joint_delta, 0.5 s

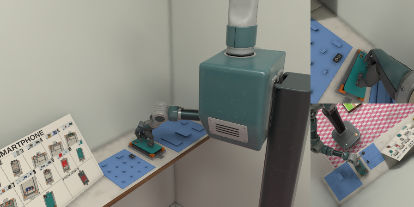R joints 15 31 -29 96 10 -66 43, 548 -196 888, 0 0 -100, 98 -18 0, 25, tips 16 19 107, 16 74 107, 6 44 74, -10 40 66, -22 39 59. Torso joints 860. Base. Camera -190 711 1630, 54 -74 -41, -82 -57 -5

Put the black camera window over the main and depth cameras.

R540403442446418476542497t500502500i500499500m500500500r500501499l500500500 B500500500
